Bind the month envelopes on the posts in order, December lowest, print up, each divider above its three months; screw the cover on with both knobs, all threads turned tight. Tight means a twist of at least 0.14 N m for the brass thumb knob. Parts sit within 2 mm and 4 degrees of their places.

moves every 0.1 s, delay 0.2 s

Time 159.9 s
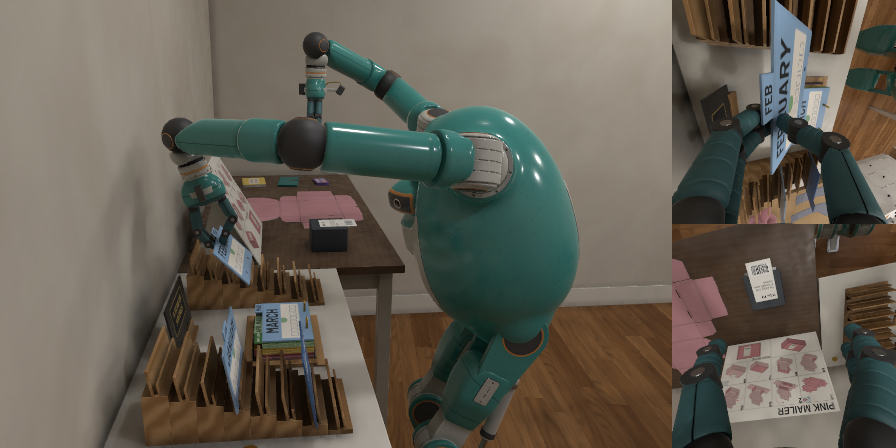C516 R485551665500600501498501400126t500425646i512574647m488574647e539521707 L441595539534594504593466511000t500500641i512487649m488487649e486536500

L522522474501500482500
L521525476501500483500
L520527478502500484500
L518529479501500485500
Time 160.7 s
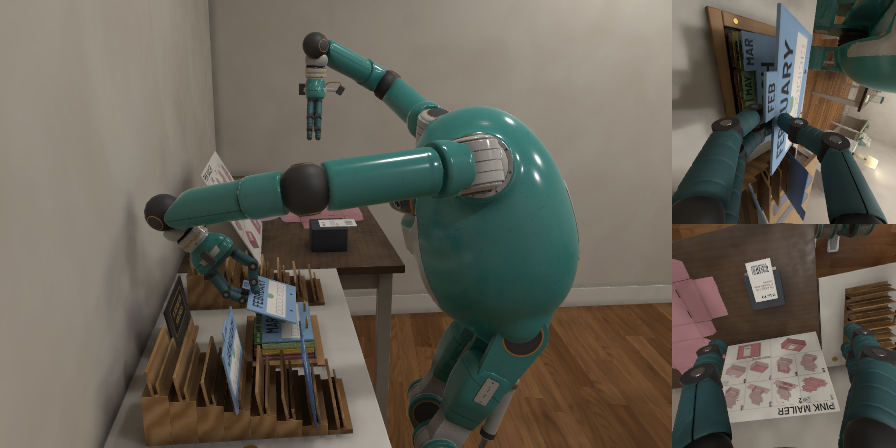C516 R485551665500600501498501400126t500425646i512574647m488574647e539521707 L460614519571570508570429509000t500501642i512487649m488487649e487554493

hold
hold
hold
L500497499500499500500
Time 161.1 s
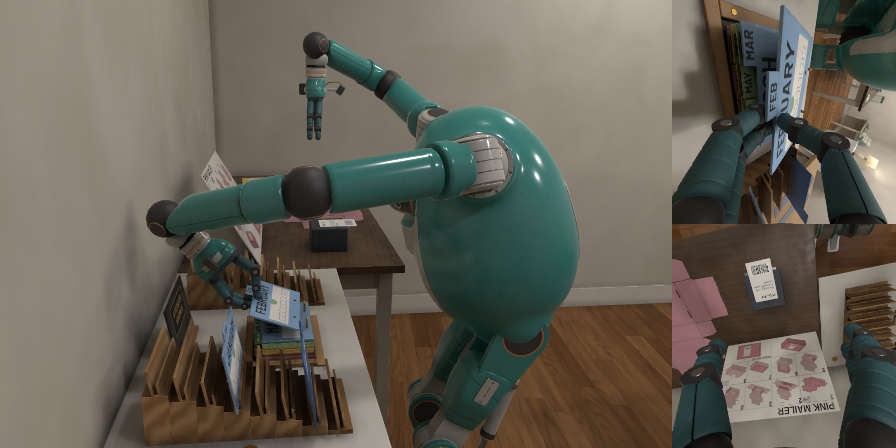C516 R485551665500600501498501400126t500425646i512574647m488574647e539521707 L461616518571570509570429509000t500501642i512487649m488487649e488556491

L500495499500498499500
L500495499500498499500
L501496499500498499500
L504498500500498499500
L507499501500498499500
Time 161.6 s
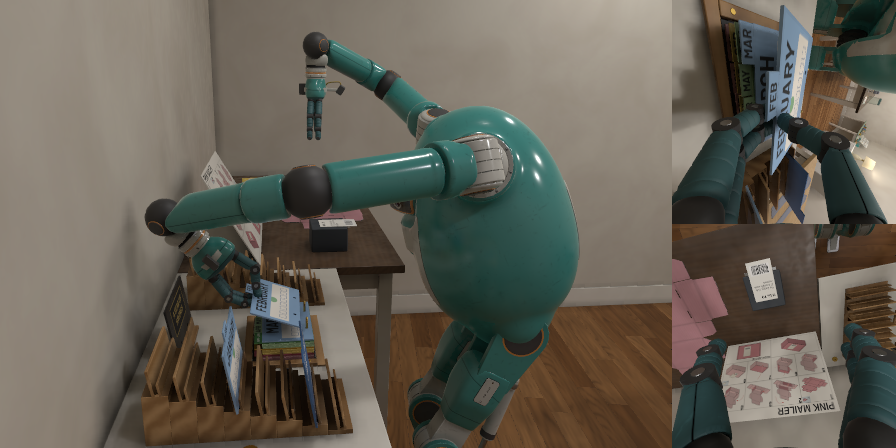C516 R485551665500600501498501400126t500425646i512574647m488574647e539521707 L461614518571570510569428511000t500501642i512487649m488487649e488555491

L509500501
L510500502500499500500
L509501502
L506502501500499500500
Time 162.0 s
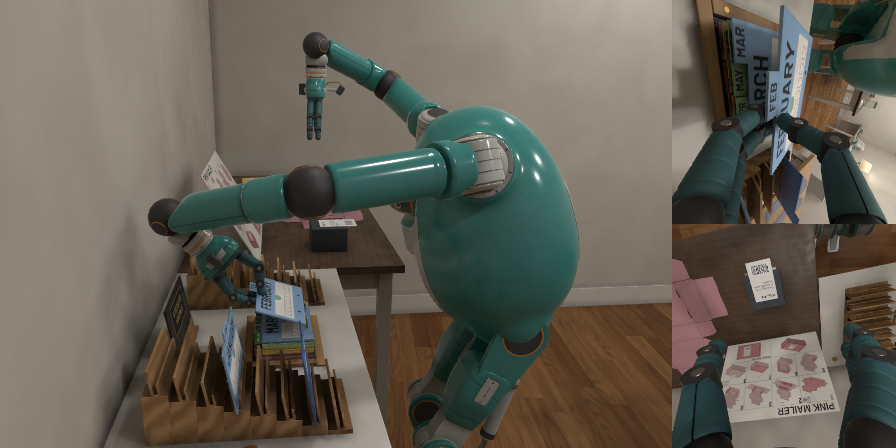C516 R485551665500600501498501400126t500425646i512574647m488574647e539521707 L463614518572569512568427512000t500501642i512487649m488487649e490554487

L503504501
L502506500
L500507500
L499507500
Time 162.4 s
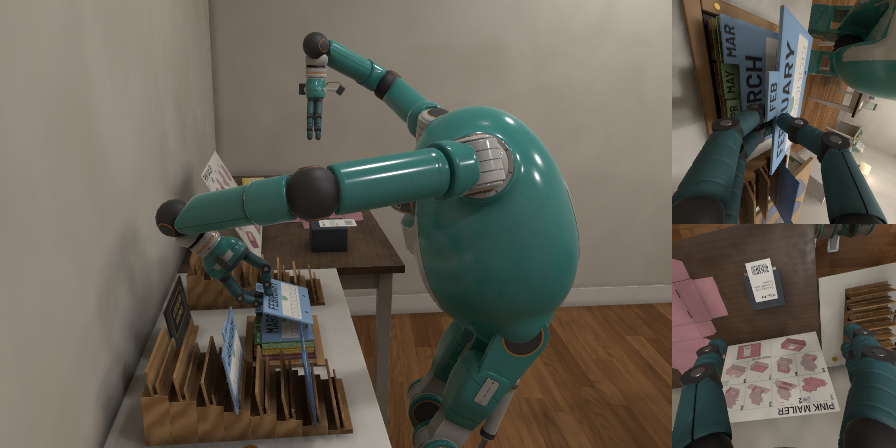C516 R485551665500600501498501400126t500425646i512574647m488574647e539521707 L466615519571569513568428513000t500501642i512487649m488487649e491554484

L499508500
L500508500
L500505500
L500502500
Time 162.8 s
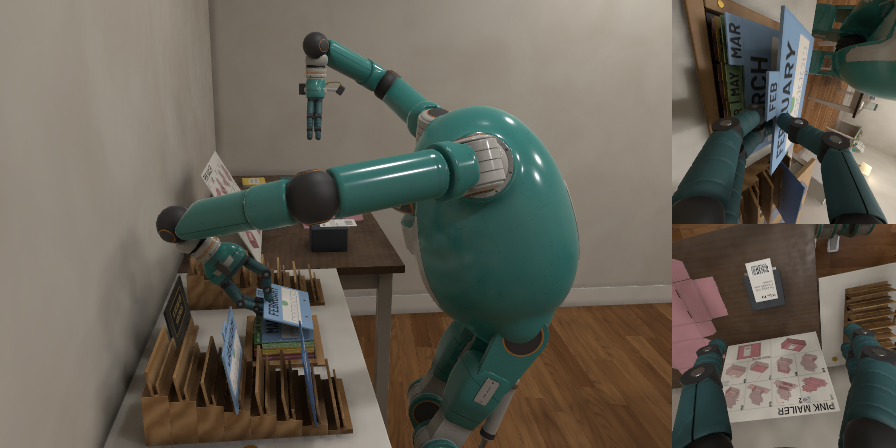C516 R485551665500600501498501400126t500425646i512574647m488574647e539521707 L466618519571569513568427513000t500501642i512487649m488487649e491556485

hold
hold
hold
L500503500
L500506500
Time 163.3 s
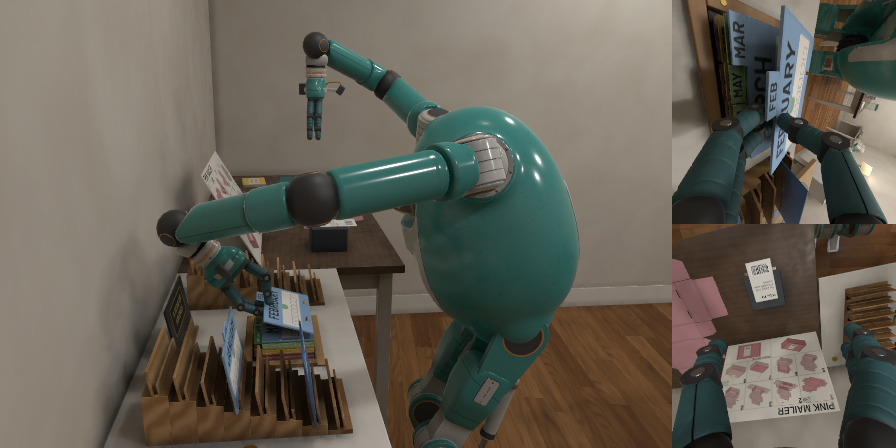C516 R485551665500600501498501400126t500425646i512574647m488574647e539521707 L466619519571569513568427513000t500501642i512487649m488487649e491557485

L500505500
hold
hold
L500500500t500502499i500492500m500490500
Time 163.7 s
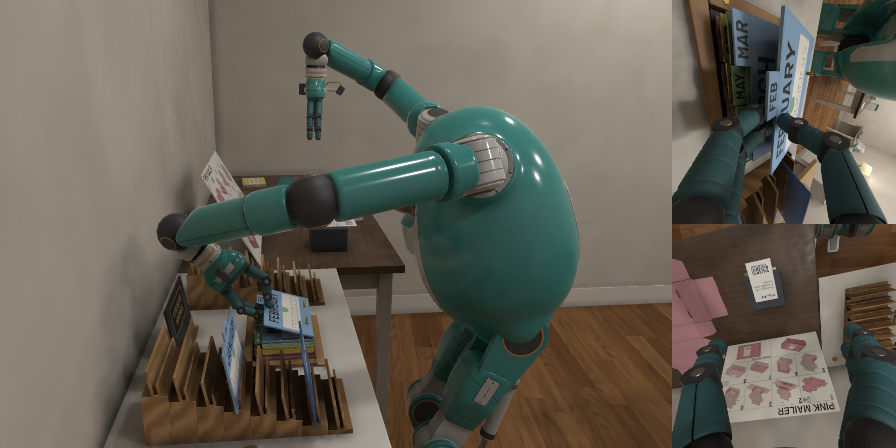C516 R485551665500600501498501400126t500425646i512574647m488574647e539521707 L466621519572569513567427513000t500501642i512487649m488487649e491558485

Lt500503499i500489500m500489500
Lt500505499i500491498m500490499
Lt500503500i500489499m500487500
Lt500500501i500488500
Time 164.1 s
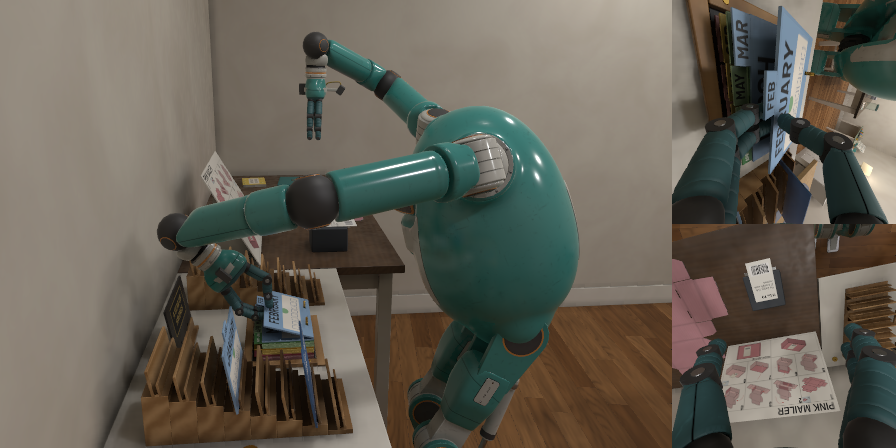C516 R485551665500600501498501400126t500425646i512574647m488574647e539521707 L466621519571569513568427513005t500502641i512480649m488479649e491558485

Lt500498500i500491501m500494501
Lt500498500i500496501
Lm500500501
hold
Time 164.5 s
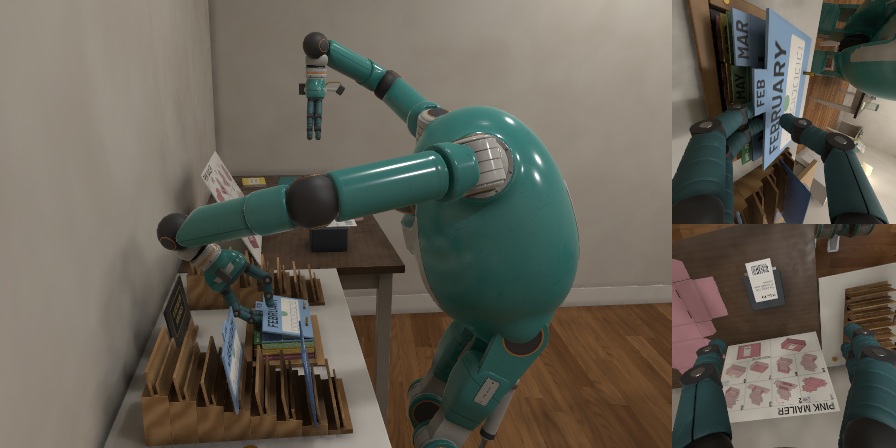C516 R485551665500600501498501400126t500425646i512574647m488574647e539521707 L466621519571569513568427513017t500503642i512469648m488469650e491558485

Lm500501500
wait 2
L491496498500500502500
L483491495499500506500
L486484488498501511500e503478490
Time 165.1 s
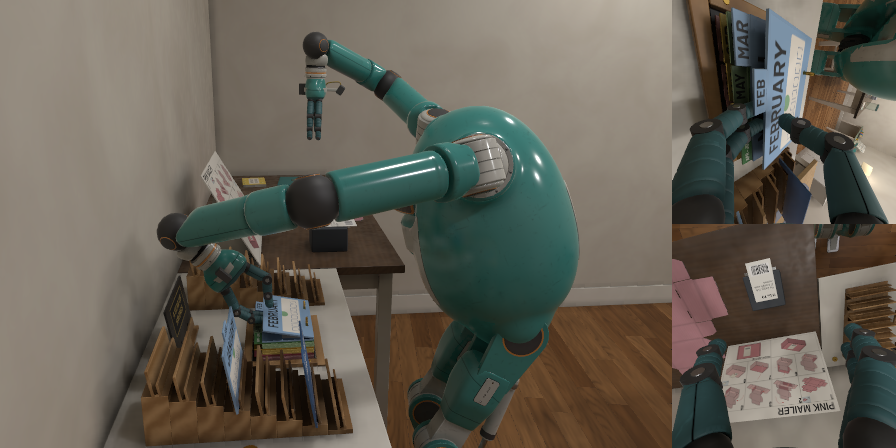C516 R485551665500600501498501400126t500425646i512574647m488574647e539521707 L466621519571569513568428513016t500503641i512469649m488470650e491558485

L492478480498501515500
L497475475498501517500m500499499
L500476473498501517500i500499499m500498498
L501474472498501518500i500499498m500498497
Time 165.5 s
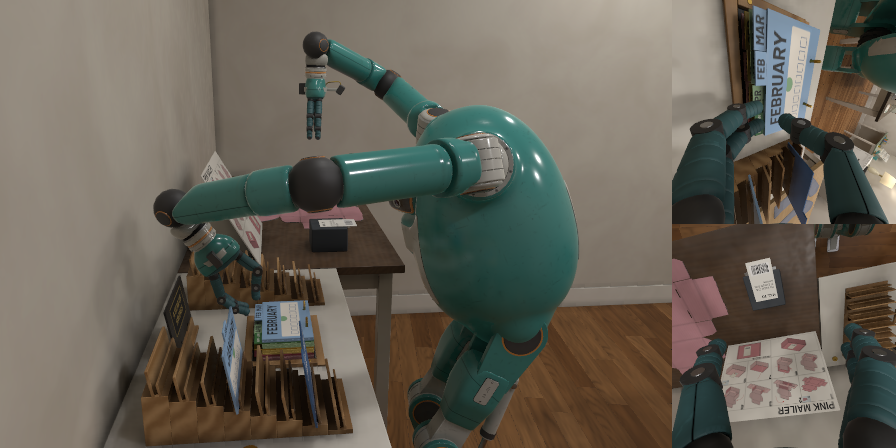C516 R485551665500600501498501400126t500425646i512574647m488574647e539521707 L460613512558581510580442514016t500503641i512469649m488470650e492550481

L501474472497500518500
L501477471497500517500
L501479470498501517500
L501482468498501517500
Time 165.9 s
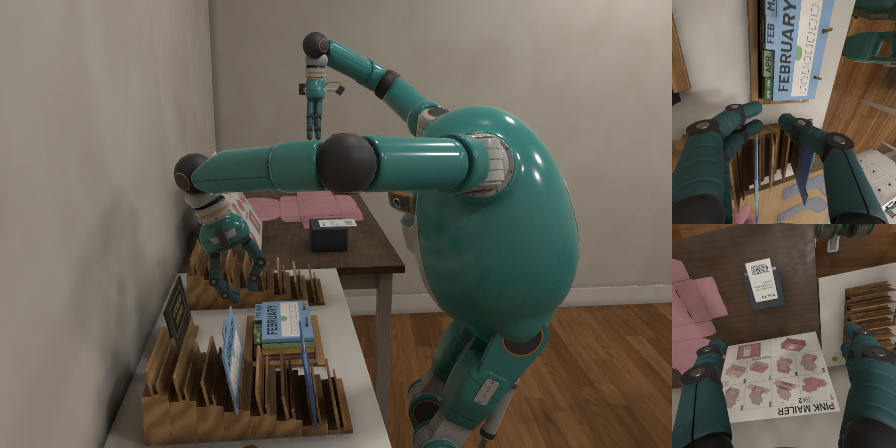C516 R485551665500600501498501400126t500425646i512574647m488574647e539521707 L460603500534594505593465515017t500503641i512468647m488468647e504538464

L501484466497501518500m500499500
L501489465497501518500
L501493465498501517500
L501497464498501517500
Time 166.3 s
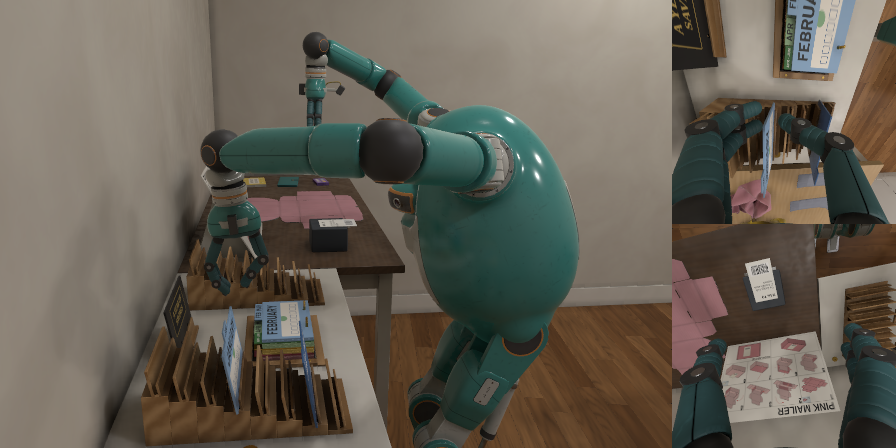C516 R485551665500600501498501400126t500425646i512574647m488574647e539521707 L460596485508600501599492514017t500503641i512468647m488468647e520531452

L501499463497501517500
L501502462497501516500
L500504462498501514500
L500504468499501508500
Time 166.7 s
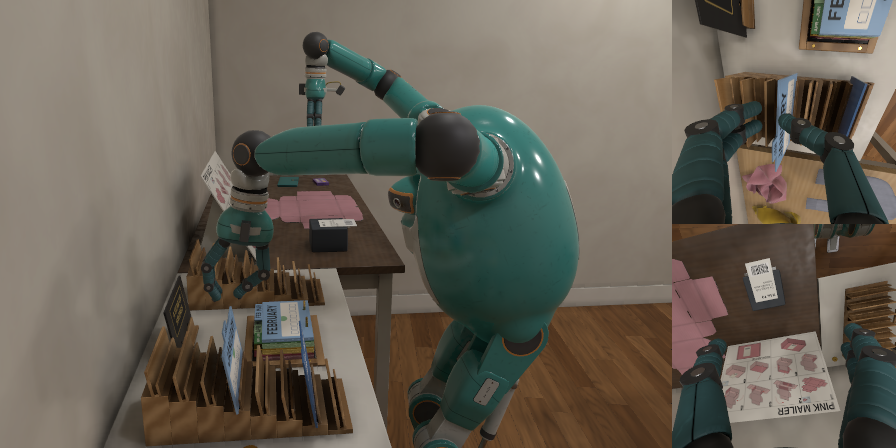C516 R485551665500600501498501400126t500425646i512574647m488574647e539521707 L460594469482598497598518512018t500503641i512468647m488467647e537528444

L499504476500500503500
L499503487
hold
L500500500
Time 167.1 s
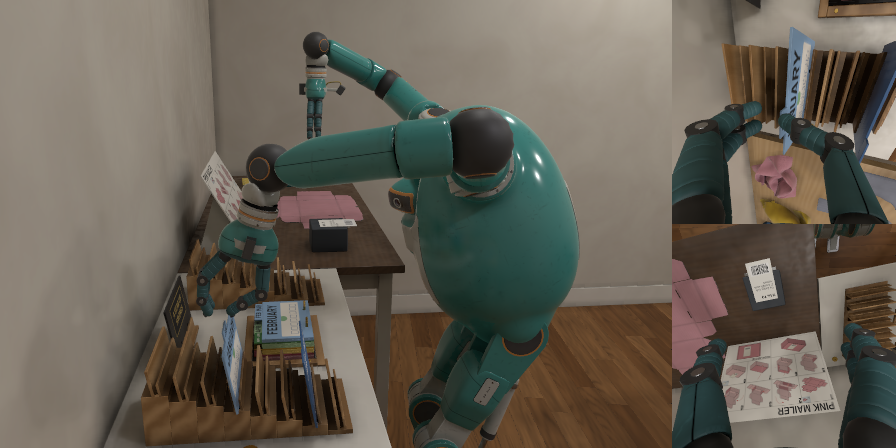C516 R485551665500600501498501400126t500425646i512574647m488574647e539521707 L460596457472596496595528511018t500503641i512468647m488467647e548526441

hold
hold
L501507500
L503514500
L504519501
